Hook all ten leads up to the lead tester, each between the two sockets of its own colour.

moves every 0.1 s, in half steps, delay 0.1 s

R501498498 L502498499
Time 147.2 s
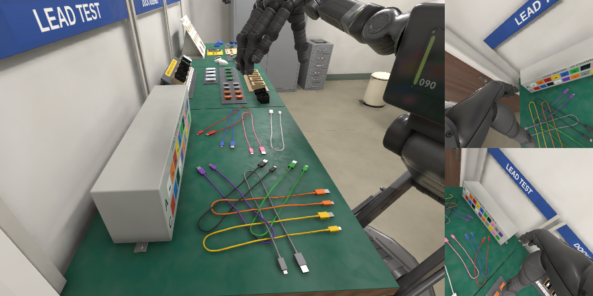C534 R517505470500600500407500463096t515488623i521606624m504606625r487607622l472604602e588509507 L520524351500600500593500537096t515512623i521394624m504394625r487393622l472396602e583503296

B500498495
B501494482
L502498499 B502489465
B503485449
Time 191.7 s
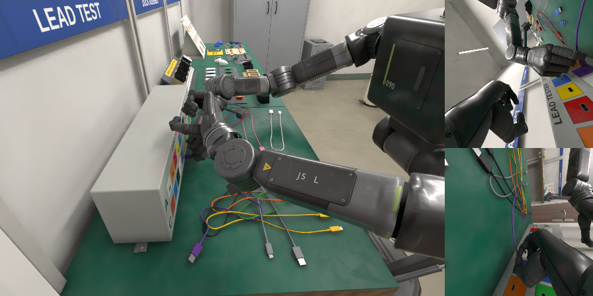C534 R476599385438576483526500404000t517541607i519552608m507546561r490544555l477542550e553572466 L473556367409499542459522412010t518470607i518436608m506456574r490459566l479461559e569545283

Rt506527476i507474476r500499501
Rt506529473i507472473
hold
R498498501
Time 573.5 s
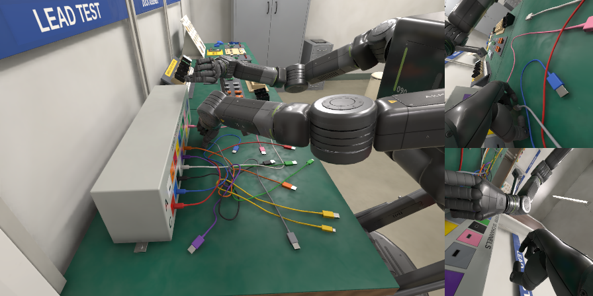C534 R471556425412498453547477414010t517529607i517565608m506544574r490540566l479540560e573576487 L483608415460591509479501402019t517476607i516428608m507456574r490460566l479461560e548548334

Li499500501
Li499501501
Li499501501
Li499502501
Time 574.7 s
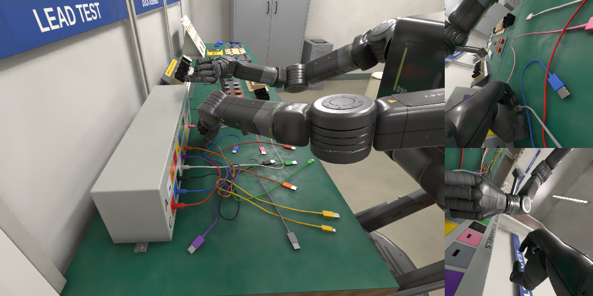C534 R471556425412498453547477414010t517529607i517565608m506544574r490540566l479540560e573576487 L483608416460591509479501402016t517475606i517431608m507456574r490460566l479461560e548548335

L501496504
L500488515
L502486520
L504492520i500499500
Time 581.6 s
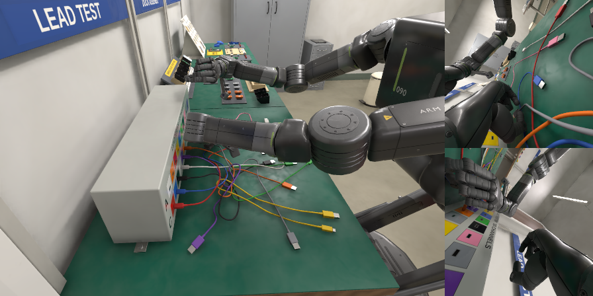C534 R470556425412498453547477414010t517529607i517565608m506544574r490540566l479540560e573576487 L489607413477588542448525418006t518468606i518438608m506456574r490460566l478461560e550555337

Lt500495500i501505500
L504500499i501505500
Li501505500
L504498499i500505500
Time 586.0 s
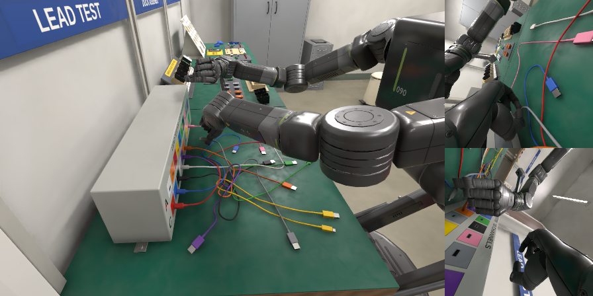C534 R470556425412498453547477414010t517529607i517565608m506544574r490540566l479540560e573576487 L486602411457589518479510403000t518462607i519449609m507455563r490457556l478458551e548547321

hold
L498502509492500500500t501491495i502509494
L493504519485502498500t501492496i502508495
L492506528481502499500
L491506526481502499500t501493496i502507495
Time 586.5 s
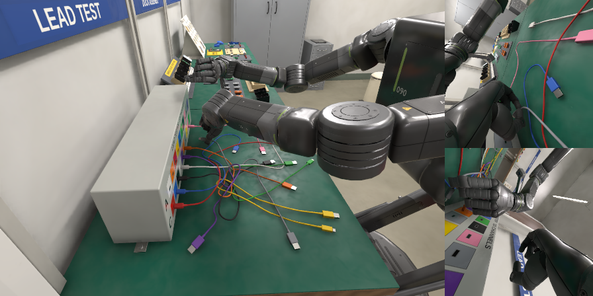C534 R471556425412498453547478414010t517529607i517565608m506544574r490540566l479540560e573576487 L485603413458590514478505403000t518462607i519449609m507455563r490457556l478458551e547546326

L493506525483502499500
L494506521485500500500
L497510518492500500500
L498512513496500501500
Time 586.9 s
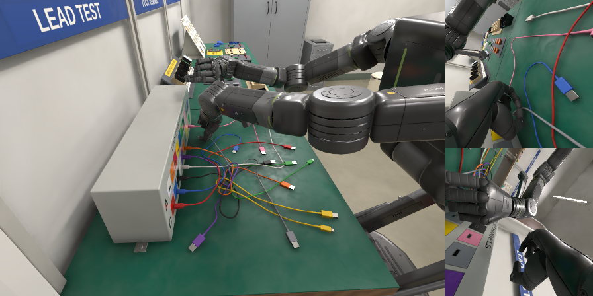C534 R470556425412498453546477414010t517529607i517565608m506544574r490540566l479540560e573576487 L483605418459591504477494403000t518462607i520449608m507455563r490457556l478458551e548545339

L501510510
L501506510
L500504508
L501504510i500506496
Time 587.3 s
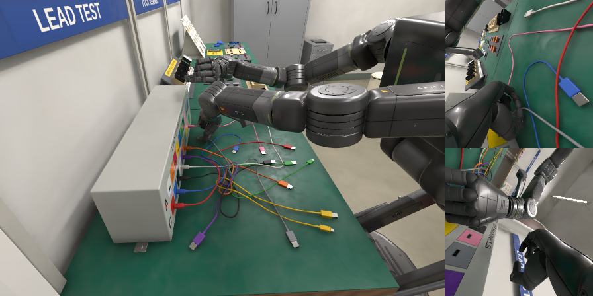C534 R470556425412498453547477414010t517529607i517565608m506544574r490540566l479540560e573576487 L483607420459591502477492403000t518462607i521449608m507455563r490457556l478458551e549546344

L503502510
L502504508
Lt500493497
hold
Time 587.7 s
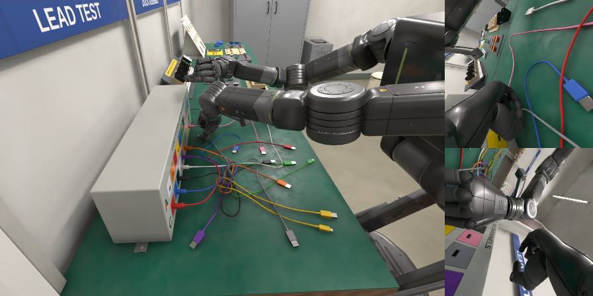C534 R471556425412498453547477414010t517529607i517565608m506544574r490540566l479540560e573576487 L482608422458591502477492403000t518462607i520449608m507455563r490457556l478458551e550547347

hold
hold
Lt500495498i501504497m500501501r500500501l500500501
Lt500501499i500497499m500501505r500501502l500500503
L504502501t499507500i498488499m499499507r500501505l501502506
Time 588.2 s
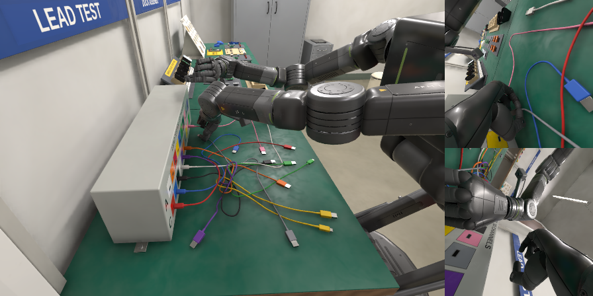C534 R471556425412498453547477414010t517529607i517565608m506543574r490540566l479540560e573576487 L482608422458591502477492403000t518462607i520449608m507455563r490457556l478458551e550547348

Lt499510500i497486500m499501509r500502505l501502507
Lt499510500i497485501m500501507
Li498489501r500500502l500501503
L503500497t500501500r500500502
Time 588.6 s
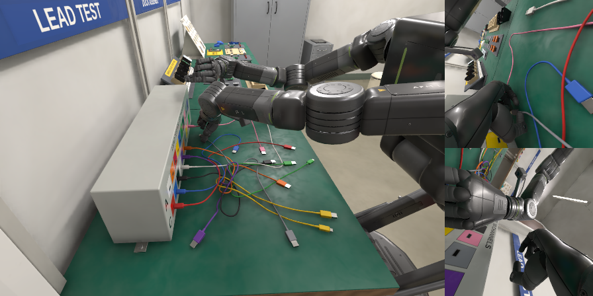C534 R470556425412498453547477414010t517529607i517565608m506544574r490540566l479540560e573576487 L482608423459591502477492403009t517471606i518437607m506456573r490459562l479460558e550547348

Li498496501r500500502
Li499497502r500500502
Li499498502r500500502
Li499499502
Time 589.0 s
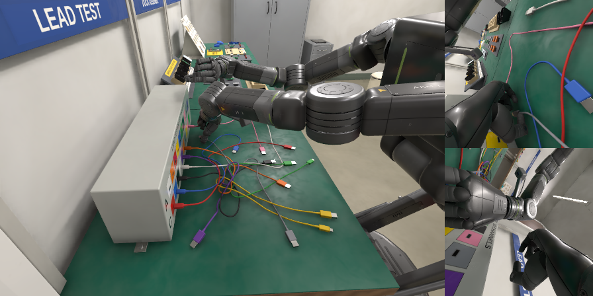C534 R471556425412498453547477414010t517529607i517565608m506544574r490540566l479540560e573576487 L482608423459591502477492403013t517472606i517432607m506456574r490459564l478461559e550547348

Lr500501502
Li499500502r500501502
L503498495502500499500
L505494494504500499500i499500502
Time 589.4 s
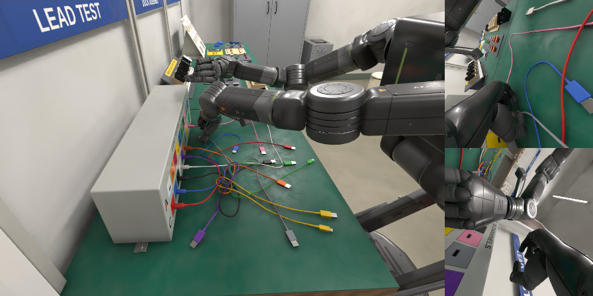C534 R471556425412498453547477414010t517529607i517565608m506544574r490540566l479540560e573576487 L482608423459591503477492403013t517472606i517432607m507456574r490460566l478461559e550547348

L504494493506500498500
L504492493506500498500i500501501
L504490493506500498500i500502499r500500499
L505488494506500500500
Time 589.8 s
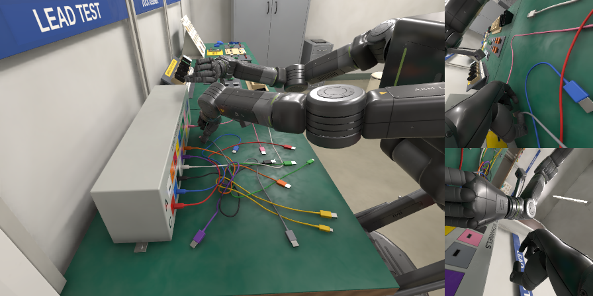C534 R470556425412498453547477414010t517529607i517565608m506544574r490540566l479540560e573576487 L483607422460591505477495403012t517472606i517432609m507456574r490460567l478461559e549548345

L505490496506500500500
L505492494506500498500i500501499
L505492494506500498500
L505492494506500498500
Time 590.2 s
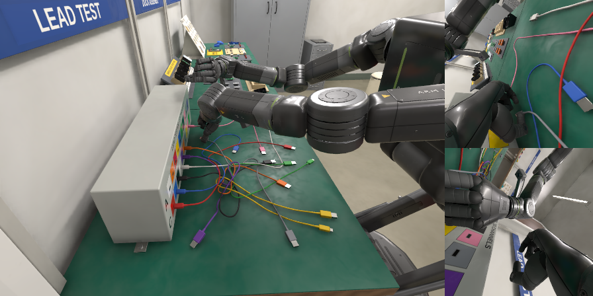C534 R471556425412498453547477414010t517529607i517565608m506544574r490540566l479540560e573576487 L483606422460591509477500403012t517472606i517434608m507456574r490460566l478461559e549548342

L505490494506500498500
hold
hold
L503496497502500499500
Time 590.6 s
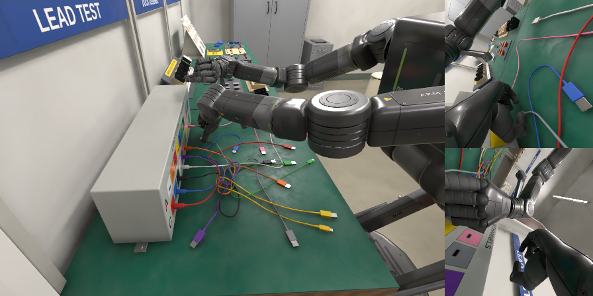C534 R470556425412498453547477414010t517529607i517565608m506543574r490540566l479540560e573576487 L483605421461591512477503403011t517472606i517434608m507456574r490460566l478461559e549548339

hold
hold
hold
Rt500502500i500499500 L508478485500496506500t500499500i500501500
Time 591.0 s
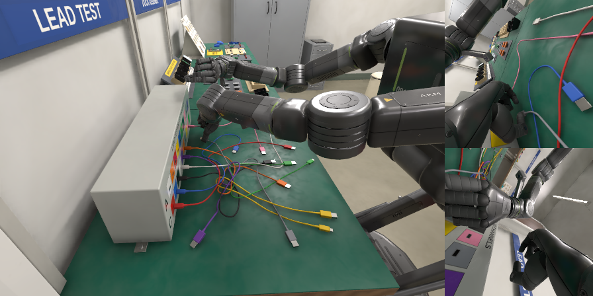C534 R470556425412498453547477414010t517529607i517565608m506544574r490540566l479540560e573576487 L484604421462591513477504403011t517472606i517434608m507456574r490460566l478461559e549548339

Rt500505497i501494497m500500499r500500499l500500499 L516456470499490511500t501496499i501504499m500500499r500499498l501500499
Rt500501500i500498500m501500500r499500500l500499500 L521432452499486519500t500499500i500502500m499500500r500499500l501500500
Rt501503499i501496499m500500499 L525424444503488522500i500500501m500500501r500500501
R508502498505504494500t502510496i502490496m500500498r500500498l500500498e507502504 L519426446509494529500i500499501m500500501l500500501
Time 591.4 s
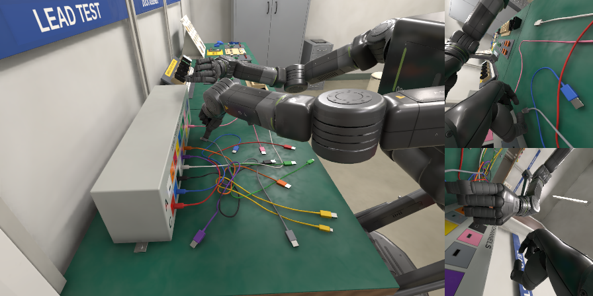C534 R470556425412498453547477414005t517532605i518561606m506543574r490540565l479539559e573576487 L485597416455589510482502402008t518469606i518437607m506456573r490459565l479461559e547542327

R515508500509508487500t500500499i500499500m499500500r501500500l501500500e515500514 L513436454512500532500i500499500
R519514501515514481500t499497502i499504502m500500501r500500501l500500501 L509444462514504533500e514464429
R523518499518516476500m500500502 L506446465516508533500e516478435
R525518499519518473500 L504448465516508533500e517492438
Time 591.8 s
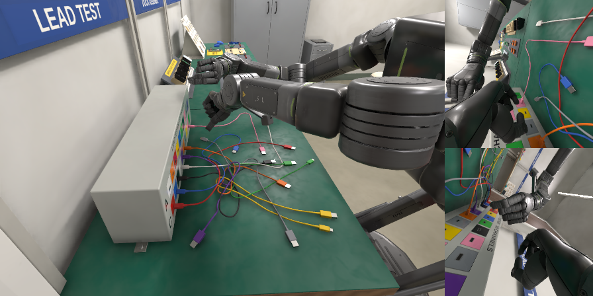C534 R472558426410507457541479411002t518534605i519559607m506543573r490540565l479539559e576576490 L487584407437576515483505402010t517471606i518436608m506457574r490460566l479461560e549531309

R527520498519518471500 L504450463516508533500e519506440
R527518498519518473500 L502450466516508533500
R527518500519518473500 L500452466516508533500
R529520500519518471500 L495456468516506533500
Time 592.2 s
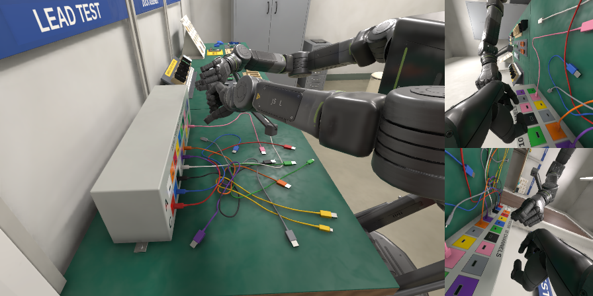C534 R477563426409528471526485405006t517532607i518562608m506543574r490540566l478539560e579564500 L487573401423558526476511404010t517471606i518435608m506457574r490460566l479461560e552531297

R527520498517518472500 L487460471517506535500
R524522497517518472500 L477466473519504534500
R522526496515518473500 L468470476518504532500
R517530495512520471500 L461472476520504532500
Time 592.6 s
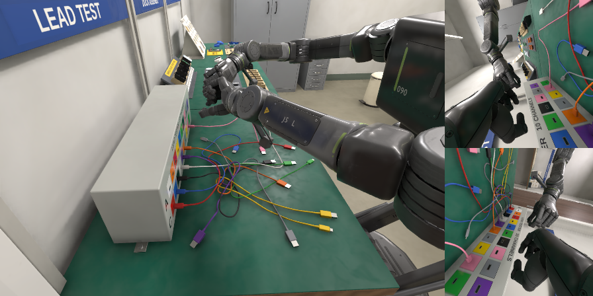C534 R482568427413548487512494401006t517532607i518562608m506543574r490540566l478539560e579553505 L484564395413535535469516406010t517471606i518435608m506457574r490460566l479461560e556540289

R512532490508524470500 L460472479520504532500
R506536486503526470500 L463478480519502530500
R502538480501526470500 L468480483516502526500
R501542481500526473500 L475484487513502521500
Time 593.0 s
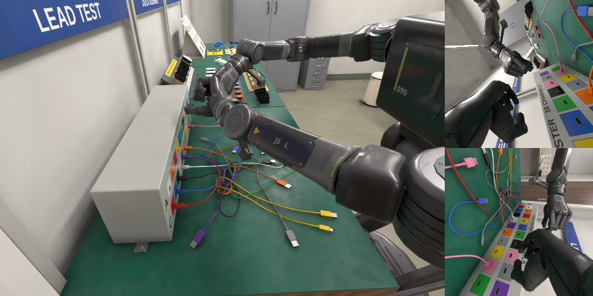C534 R485576426423564503496499400006t517532607i518562608m506543574r490540566l478539560e575551502 L475558392409511540463521410010t517471606i518435608m506457574r490460566l479461560e557546289

R499542482498526473500 L485486492509502516500
R501544481498526473500 L494492495
R500542479498526473500
R500544479498526473500 L501498498
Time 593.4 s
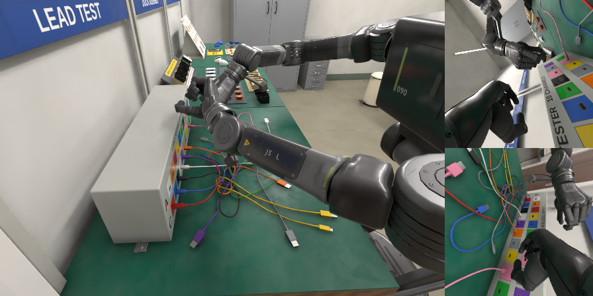C534 R485586423439578515478501402006t517532607i518562608m506543574r490540566l478539560e570554497 L472556390409499542459522412010t517471606i518435608m506457574r490460566l479461560e557548291

R498544480498526473500
R499540482499524475500
R499534484499522477500
R500524487499516484500
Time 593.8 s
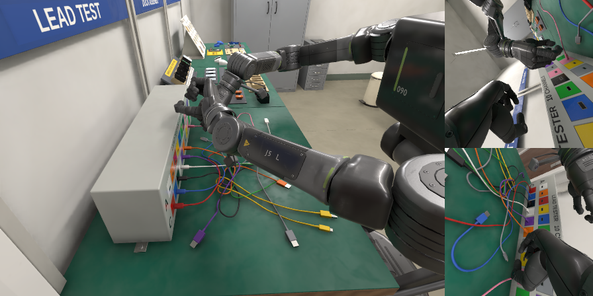C534 R485595420457588523462505408006t517532607i518562608m506543574r490540566l478539560e564557489 L471556390409499541459522411010t517471606i518435608m506457574r490460566l479461560e557548291

R500516492499512490500
R501508496500506494500
hold
R502498499500500500500
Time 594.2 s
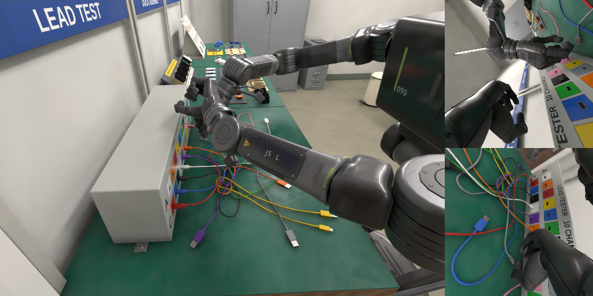C534 R485599418468591526454509412006t517532607i518562608m506543574r490540566l478539560e561558485 L471556390409499541459522411010t517471606i518435608m506457574r490460566l479461560e557548291

hold
hold
R502500499508500498500
R502502499515502493500
R501504498520502492500
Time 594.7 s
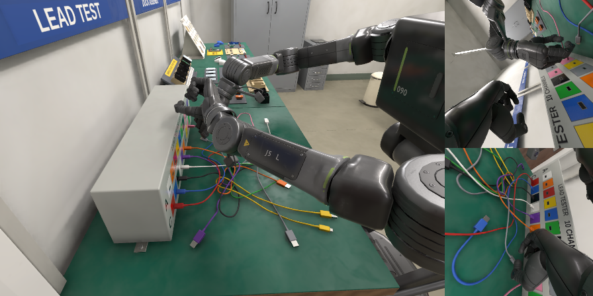C534 R485600418468591527454511412006t517532607i518562608m506543574r490540566l478539560e561558485 L471556390409499541459522411010t517471606i518435608m506457574r490460566l479461560e557548291

R502504499520502492500
R502504499520502492500
R500504500522504491500
R500504500522504491500
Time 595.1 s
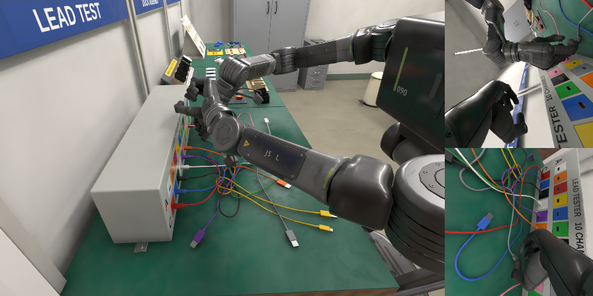C534 R485601419474588540454525415006t517532607i518562608m506543574r490540566l478539560e557556480 L471556390409499541459522411010t517471606i518435608m506457574r490460566l479461560e557548291

R501504498520502492500e477484467
R502504499519502492500
R502506499515502493500
R502510499
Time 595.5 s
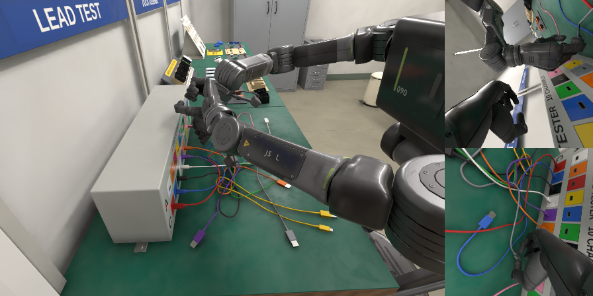C534 R485602419480583553454540421006t517532607i518562608m506543574r490540566l478539560e552553473 L471556390409499541459523411010t517471606i518435608m506457574r490460566l479461560e557548291

R502514501504500499500
R502514499502500499500
R502512499
R502508499
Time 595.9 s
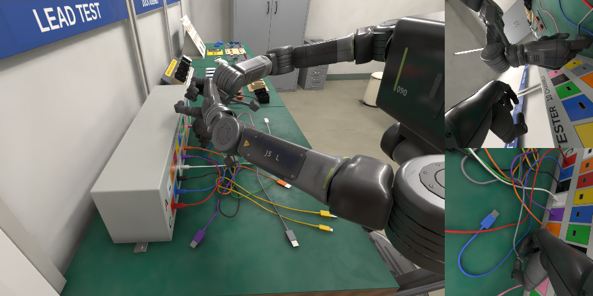C534 R485605419482581556455544423006t517532607i518562608m506543574r490540566l478539560e552554471 L471556390409499541459522411010t517471606i518435608m506457574r490460566l479461560e557548291

hold
hold
R502504501498500501500
R502504501496500501500
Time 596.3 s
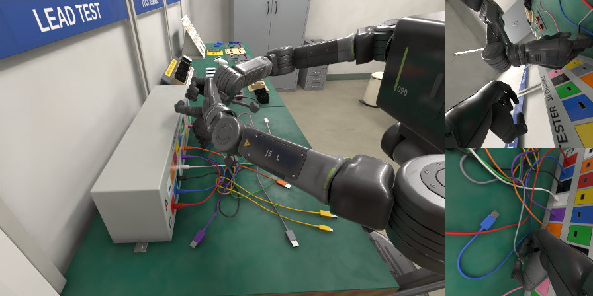C534 R485605419482581556454543422005t517532607i518561607m506543574r490540566l478539560e552554471 L472556389409499541459522411010t517471606i518435608m506457574r490460566l479461560e557548291

R502504501496500501500i499502502
R502502501497500503500i499503502
R502502501495500504500
R502502501495498504500
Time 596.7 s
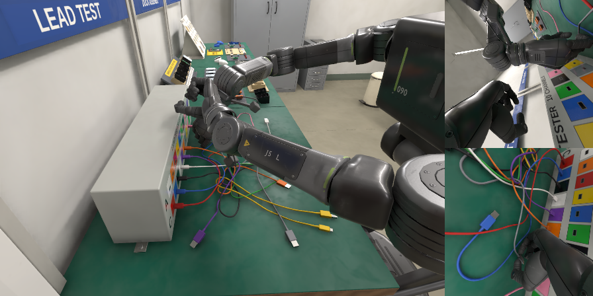C534 R485606419481582553454540421005t517532607i518560607m506543574r490540566l478539560e553555473 L471556390409499541459522411010t517471606i518435608m506457574r490460566l479461560e557548291

R502502501494498502500
R502502501494500502500
R502502501495500504500i499503502
R502500499495500504500
